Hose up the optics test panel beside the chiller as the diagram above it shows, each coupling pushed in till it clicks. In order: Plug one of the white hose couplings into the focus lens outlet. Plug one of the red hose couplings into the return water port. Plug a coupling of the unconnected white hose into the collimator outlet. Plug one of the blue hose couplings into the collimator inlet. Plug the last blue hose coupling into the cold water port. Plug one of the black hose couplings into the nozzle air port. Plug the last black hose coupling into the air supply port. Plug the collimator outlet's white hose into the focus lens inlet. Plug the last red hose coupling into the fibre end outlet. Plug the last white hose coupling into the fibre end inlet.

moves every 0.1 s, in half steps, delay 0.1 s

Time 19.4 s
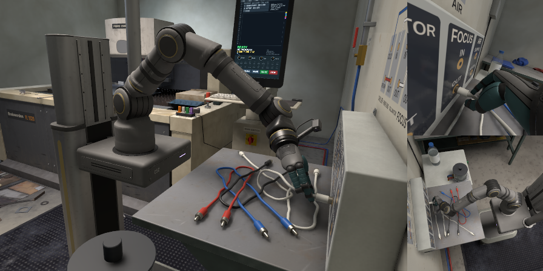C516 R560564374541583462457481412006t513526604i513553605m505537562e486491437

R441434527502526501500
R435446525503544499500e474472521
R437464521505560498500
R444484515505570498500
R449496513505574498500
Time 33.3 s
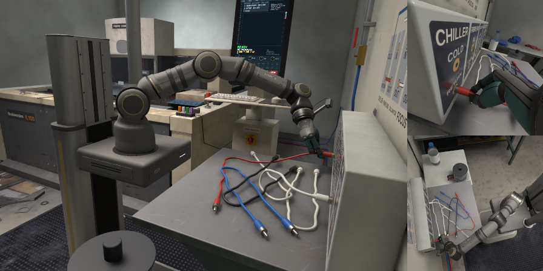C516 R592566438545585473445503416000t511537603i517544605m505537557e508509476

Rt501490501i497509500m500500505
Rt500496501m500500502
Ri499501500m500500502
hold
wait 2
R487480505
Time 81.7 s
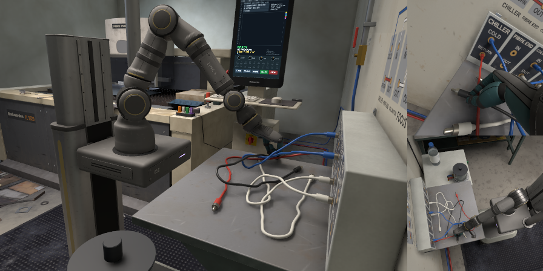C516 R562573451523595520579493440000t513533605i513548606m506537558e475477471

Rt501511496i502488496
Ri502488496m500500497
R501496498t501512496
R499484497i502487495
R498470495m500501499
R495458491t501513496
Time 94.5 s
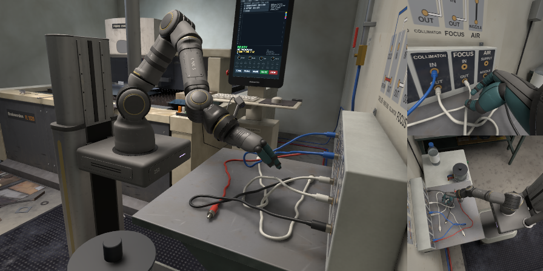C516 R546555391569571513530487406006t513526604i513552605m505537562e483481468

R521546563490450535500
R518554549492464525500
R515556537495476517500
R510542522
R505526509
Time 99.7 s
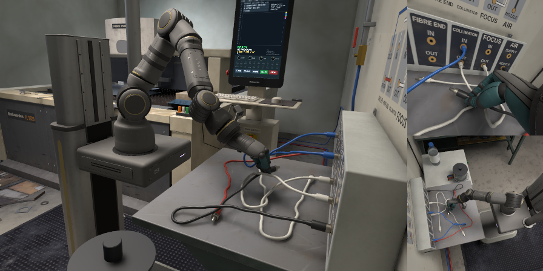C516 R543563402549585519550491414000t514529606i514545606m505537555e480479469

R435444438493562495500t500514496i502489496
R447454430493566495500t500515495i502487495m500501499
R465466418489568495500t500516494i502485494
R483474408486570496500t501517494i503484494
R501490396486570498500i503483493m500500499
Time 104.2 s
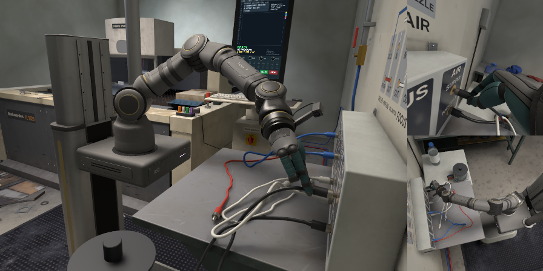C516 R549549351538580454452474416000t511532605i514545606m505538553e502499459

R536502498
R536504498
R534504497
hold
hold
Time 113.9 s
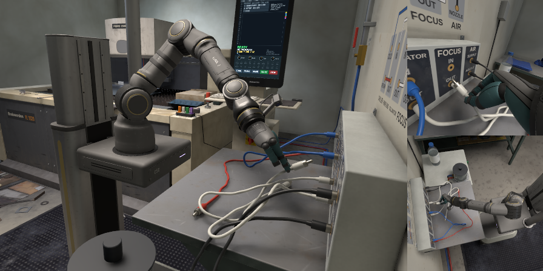C516 R550554385556580477475490404000t516530605i514545606m505537556e489487479

R513492455500552504500i501490497
R520498458501538503500
R526500465499524502500t498511497i502488496
R521502476t498510497i502490497
Rm500500501
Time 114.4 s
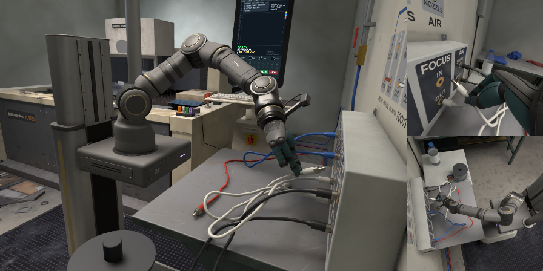C516 R554553376545581462448489415000t516531605i514545606m505537555e499497478

R505502493
Rt497509497i501491497
hold
hold
hold
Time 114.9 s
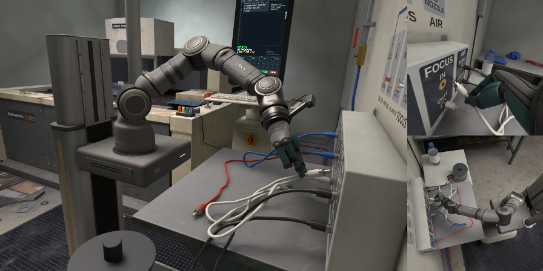C516 R555553375544581461447489416000t516531605i514544606m505537555e501499477

hold
R506504502
R514506508
R519510510
R519510510
hold
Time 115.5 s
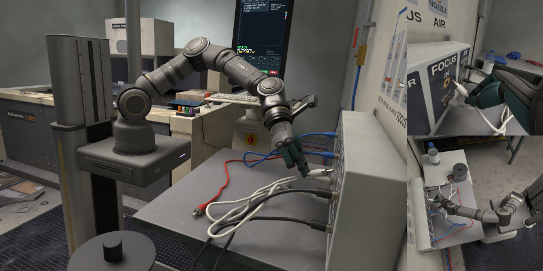C516 R557553377544581461447488416000t516530605i514544606m505537555e501499477

hold
hold
R500502500
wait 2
R503502497
R507504494
R509504493
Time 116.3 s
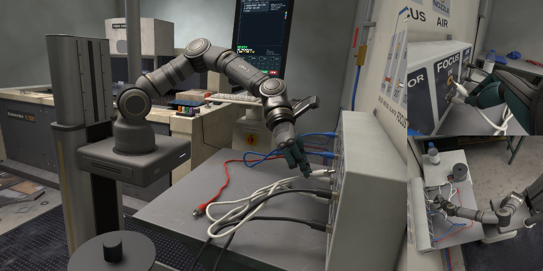C516 R558554377544581461447488416000t516530605i514544606m505537555e502500477

R509502493501500503500
R505496493505496509500
R501492492508490517500
R498488490512486523500t498510497i502490497
R499486491513484525500m500500499
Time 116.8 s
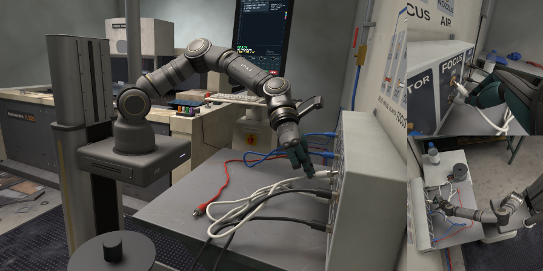C516 R559554377542583464449488415000t516530605i514544606m505537555e502500475

R500484489514486528500
R500484489512486527500m500501500
R501484487512486527500m500500501
R503484488512484527500
R503486488514484528500m500499501
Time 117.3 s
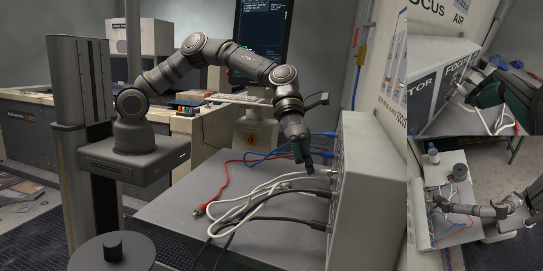C516 R558551375528593475460488409000t515530605i514544606m505538555e501497467

R505486489513484525500m500500501
R504490491510488517500
hold
hold
hold
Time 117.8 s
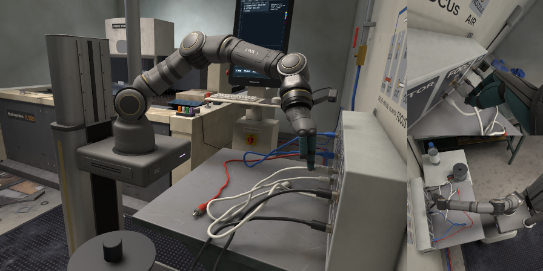C516 R558548374515598484471489405000t515530606i514544606m505537557e500497461

R503502499500500500500
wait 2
R509504495m500500501
R512506492
R517506490
R517506492
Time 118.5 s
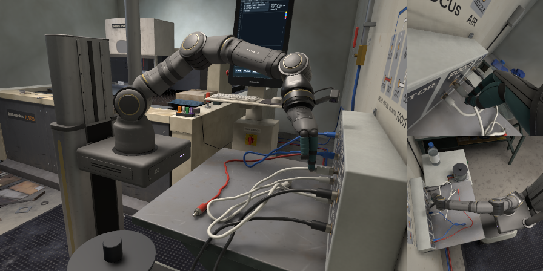C516 R559548374514598485471489405000t515530606i514544606m505537557e501497460

hold
R512502497
hold
Rt502509497i501493497
hold
Rt501509497i501492497
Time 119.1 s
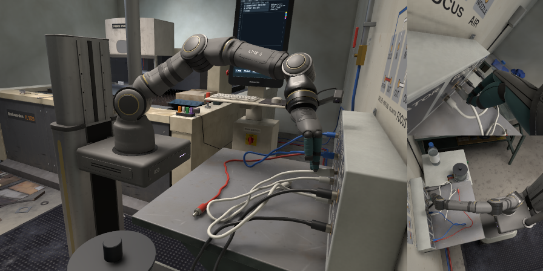C516 R560548373514598485470489405000t512532605i515541605m505537557e502499459

R504504500t501510497i501491497
Rt502511497i502490496
R500504500t502512496i502489495m500500499
R500504500t502513496i502488495
R502504501t502510496i501489496
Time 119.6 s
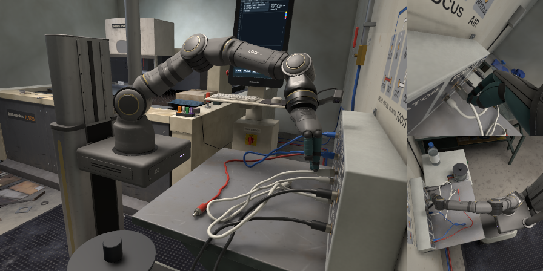C516 R560548373514598485470489405000t512534605i515542605m505537557e502499459

Rt502503498i501498499m500499502
Rt501495500i499507500m500500505
R500504500t501493500i498511500
Ri498511500m500500504
Ri499510500
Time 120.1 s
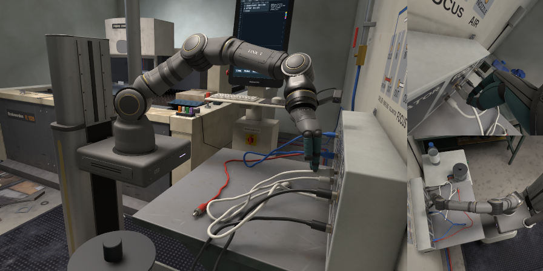C516 R560548373515598485471489405000t512530604i514545605m505537561e501498459

Ri499504500
Ri500501500
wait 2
R497506501495502491500
R497508503487504484500
R496510505482508475500
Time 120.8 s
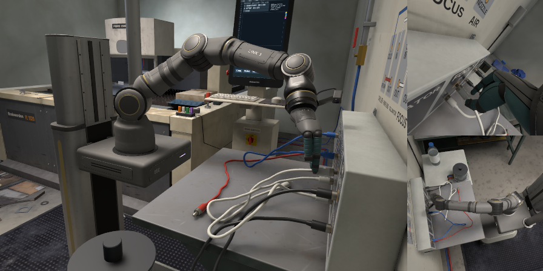C516 R560549373515598484471489405005t513527604i513553605m505536563e501498460

R495510507481508472500
R496510505481508472500
R496512505481508472500
R496512505481508472500
R498512506483508473500
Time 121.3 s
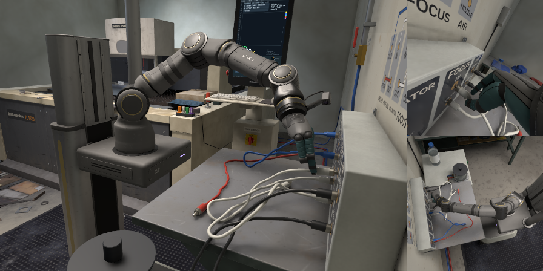C516 R560550374533590470462483409005t513527604i513553605m505536563e501497470

R497508503486506481500
hold
hold
Rt500503500i500499500
Rt500505500i500497500
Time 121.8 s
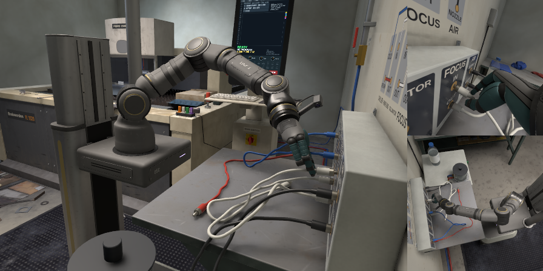C516 R560551374541583462458481411005t513527604i513553605m505536563e502499475

Ri500497500
Rt500505500i500496500
Rt500505500i500496500
Rt500501500i500496500
Rt500503499i500498499
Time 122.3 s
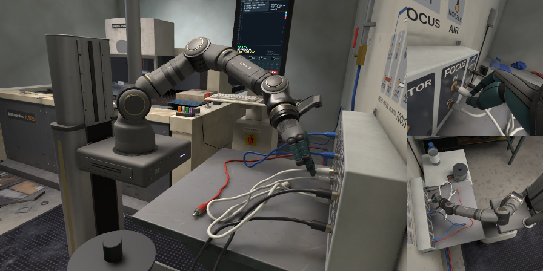C516 R560551374541583462458481412000t512532605i513549605m505536563e502500475

Rt501509497i501492497m500500498
Rt501512496i501491497m500500497
hold
Rm500500497
Ri502490497m500500497
Rt502512496
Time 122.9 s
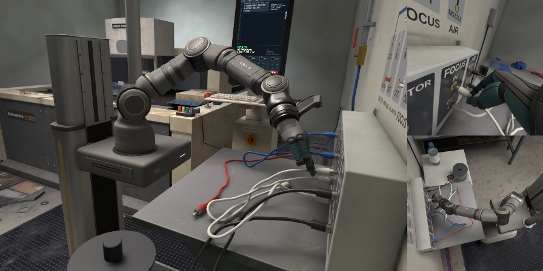C516 R560551374541583462458481412000t512532605i513548605m505537559e502500475

Ri502490496m500500497
hold
R503500497t501513496i501489496m500500497
R506496496
R513494495t502514495m500500498
R522494494t502515494i502486494m500501498
R529498493t503517493i503484493
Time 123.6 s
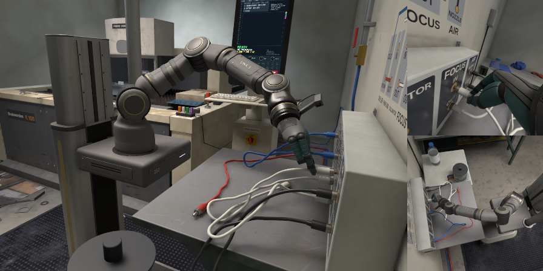C516 R560550374540583462457481412000t511534605i513549606m506537554e502499474

R533500494t504518492i504481492
R533502494t505518492i504480491
R534504497t506517493
R528504495i504479491
hold
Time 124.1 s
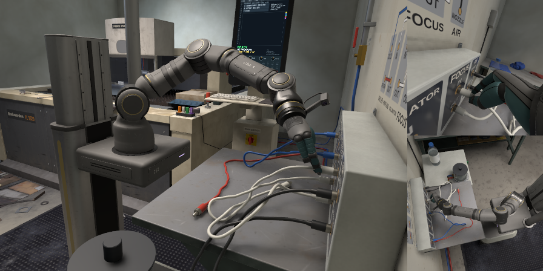C516 R562549374539584462456481412000t509536603i513550606m506538553e503501472

hold
R526504496
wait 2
R510504498
R498504499
R491504501
R491504501
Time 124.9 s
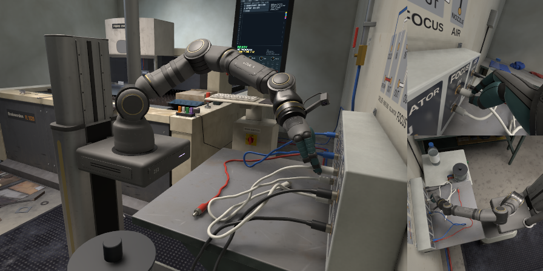C516 R562550374540584462456481412000t509536603i513550606m506538553e503501473

Rt505511496i503485494m500500502
R494502499t503499499i501495498m500498504
R496502498t502491501i499502500m500499507
Rt502491501i499503500
R498502499t501492501i499504500m500500502
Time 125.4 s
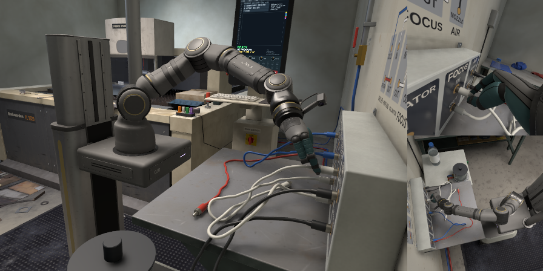C516 R561550374541583462458481412000t512532604i514549605m506536557e502500474

Rt500496500i499502500m500500502
Rt499499500
hold
Rt500501500m500500502
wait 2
R489480506
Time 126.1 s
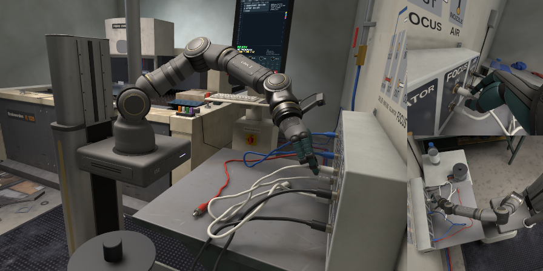C516 R561550374541583462458481412005t513526605i513553606m506536562e502500474

R473460512500502500500
R448446526501514498500
R429450535502530496500
R421470538502548494500e477484544
R420492534501564494500e496506535
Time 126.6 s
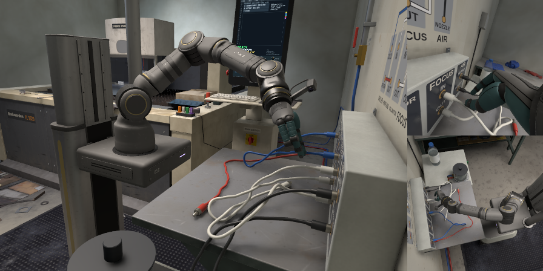C516 R553542378538583459450482416005t513526604i513553606m506536562e498495478

R427510530501572494500e514524523
R431522525499576493500
R437528525499578491500
R438532523499578493500
R441536521497578492500
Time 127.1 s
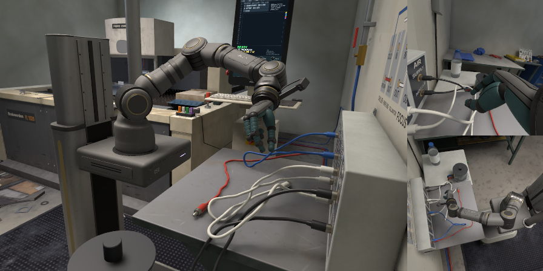C516 R537543383519581445414486450005t513527604i513553606m506536562e500499484

R440540518496578494500
R443546517496578494500
R444550515496576494500
R443554512496574494500
R443558511495572496500
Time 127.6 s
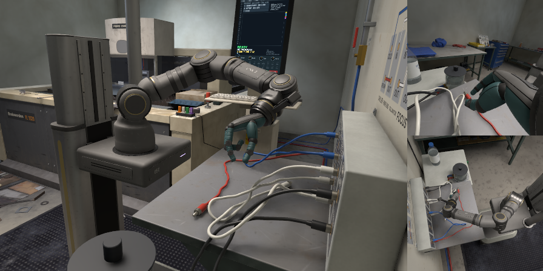C516 R525552387490579440401490502005t513527604i513553606m506536562e507508479

R447562508495566496500
R452566506494558498500
R459566500496542498500
R469562496498526499500
R480546496
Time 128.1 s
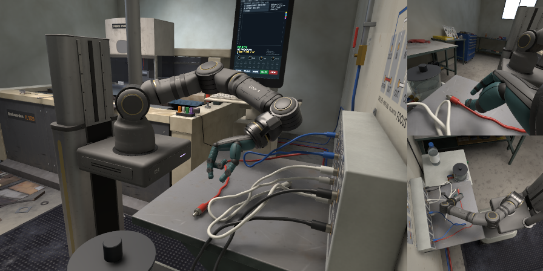C516 R514564389468577445410493543005t513527604i513553606m506536562e511517470

hold
R496510498500502500500
hold
hold
hold
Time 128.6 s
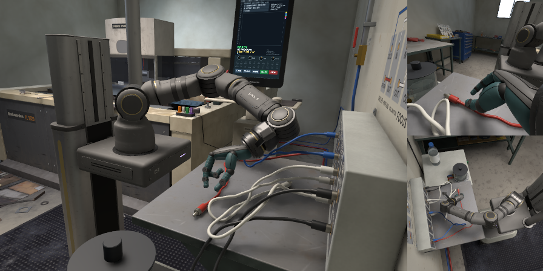C516 R512568388466577446411493546005t513527604i513553606m506536562e512519468

R494510489500502500500
R488520477501504498500
R485532470501506498500
R485538470501506498500
R487538475500504500500
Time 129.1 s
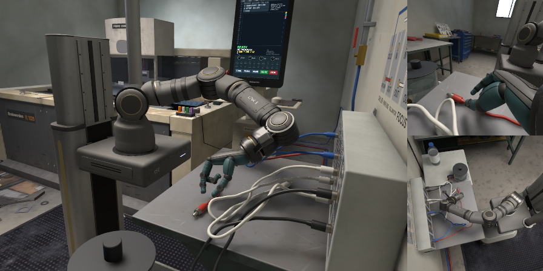C516 R510571385465578447413493548005t513526604i513553606m506536562e513521465

R488536482
R494528489
R496522494
hold
hold
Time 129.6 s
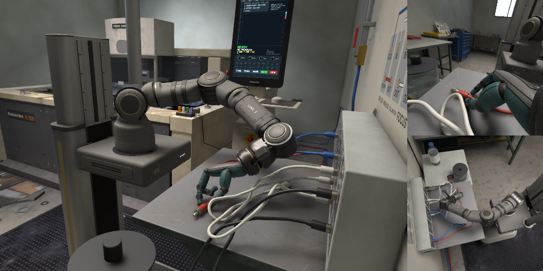C516 R509576382464577448413493549004t515528604i513553606m506536562e513524462

Rt497503500i501494500
hold
Ri501494500
Rt497504500i501493499
Rt497499500i501493499
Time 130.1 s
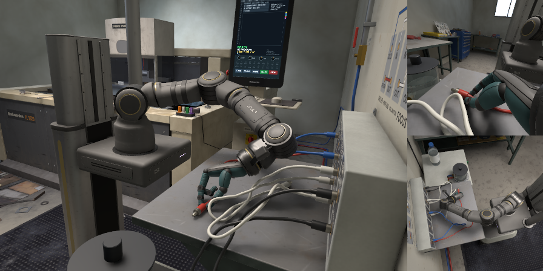C516 R509576382464577448413493549001t516529604i514549606m506536562e513524462

Rt497504499i500493498
Rt498510497i502488496m500500498
Rt498514495i502484493m500500497
Ri502485494
Rm500500497
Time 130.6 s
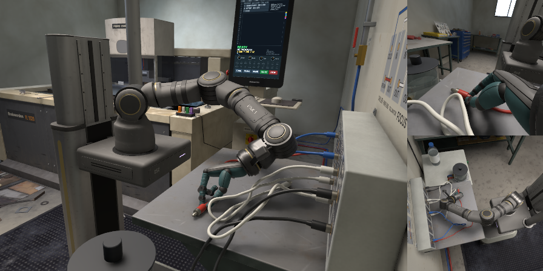C516 R509576382464577448413493549000t516531604i513546606m506536560e513524462

Rm500500497
hold
Rm500500497
hold
R501508498
R501498498m500500498
R502484501
R503468503
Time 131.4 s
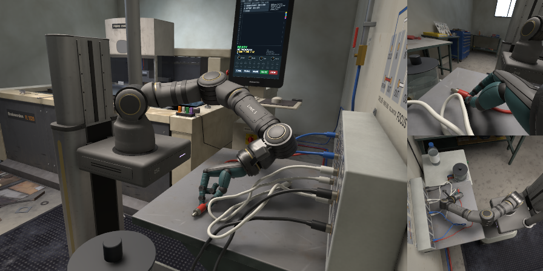C516 R509576382464577448413493549000t515531604i513546606m506537555e513524462

R504454506t498511496i502487495m500501499
R505452509t498507498i502491497
R504456506t498506498i501493497
R503470503m500500501
hold
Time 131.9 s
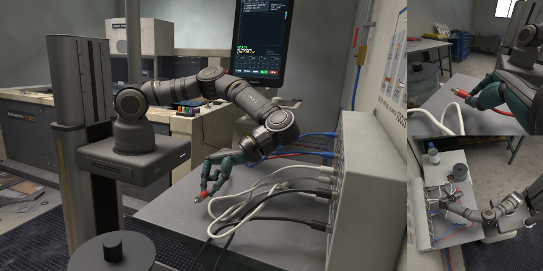C516 R510568383465578448413493549000t515530604i514547606m506537553e512520463

hold
hold
hold
R510492517500498500500
R524478536500494500500
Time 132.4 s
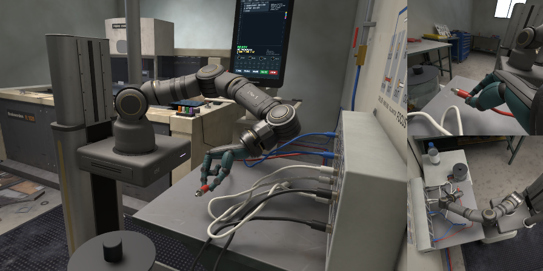C516 R510566384464578448413493549000t515530604i513547606m506537554e512519463

R543462562500480500500
R558452577501464498500
R571450584503446499500
R575454584503434499500
R574462577502428501500
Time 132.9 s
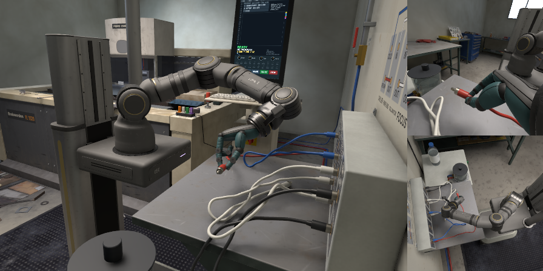C516 R520557397477578442405494529000t515530604i513547606m506537554e509513476

R572468570500426500500
R571474563502428501500
R571476558503428499500
R573482553503428499500
R575486549503426499500
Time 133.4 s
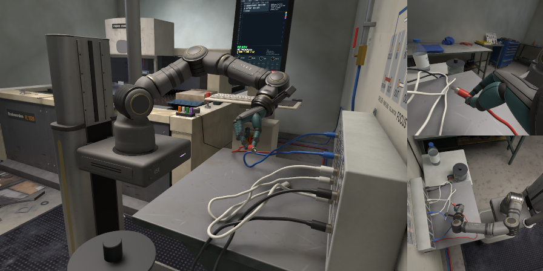C516 R536551411508579439403494479000t515530604i513547606m506537554e499505494

R576494546502426501500
R580500541502426501500
R585508536500426500500
R591518530503428499500
R599536518503430499500t499507498i502491497m500500501
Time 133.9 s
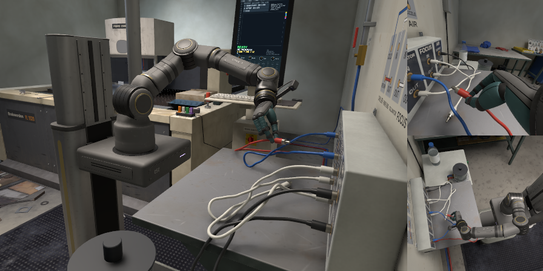C516 R555550421540580454430494429000t515530604i513547606m506537554e488499502

R602550505502436501500t499508498i502490497m499500500
R593564490500452500500t499509497i502489496m500500499
R578568479501468498500t499511497i502487496
R557564474t499512496i502486495
R540554473t499513495i502485494m500500499
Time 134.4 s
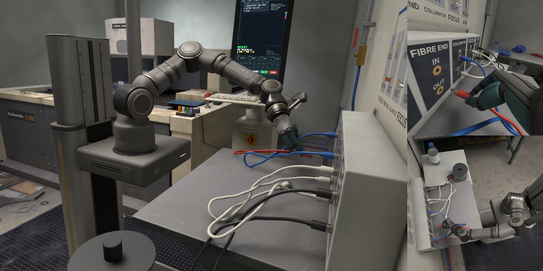C516 R573560421552580469455494411000t515530605i514546606m506537554e493501499

R523536482t499514495i502485494
Rt499510497i502489496
R502508494500500500500t499507498i502493497
Rm500500501
R499502497i501492497
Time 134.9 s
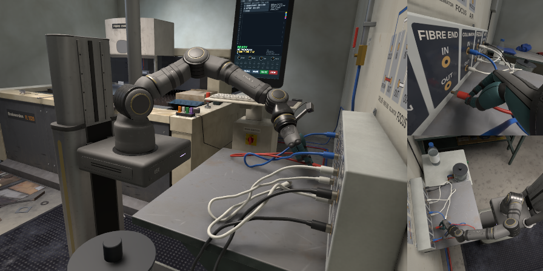C516 R577566419552580470457495410000t515530605i514546606m506537553e499506496

hold
hold
R502496496
R503490493
R504486491
